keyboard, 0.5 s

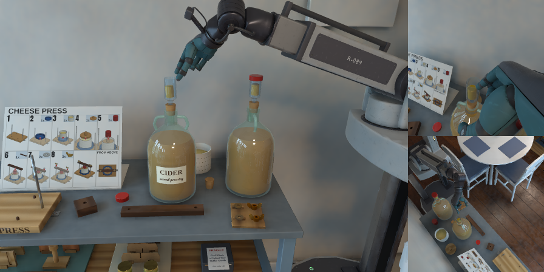R -70 181 915, -54 84 -8, -14 0 99, 40, tips 15 7 122, 15 89 122, 6 36 87, -8 31 78, -18 32 70. Base. Camera 618, 1 38 93, 100 -1 0

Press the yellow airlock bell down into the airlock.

> a13 f6 w8 i4 q9 l17 z24 thumb 1 -12 0 index 1 11 -3
